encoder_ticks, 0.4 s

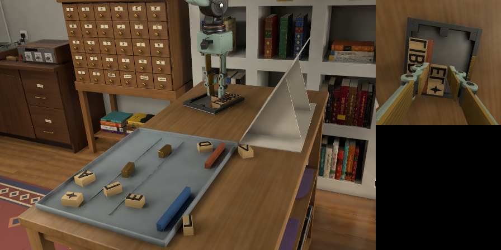R joints 35 68 54 0 57 163, 878 -605 53, 0 0 -100, 32 95 0, 45. Torso joints 221. Camera -442 -1117 533, 82 40 -41, 42 -91 -6
2451,2825,2667,2047,2697,3906,45,221

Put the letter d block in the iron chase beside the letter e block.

2472,2779,2735,2049,2678,3826,50,221
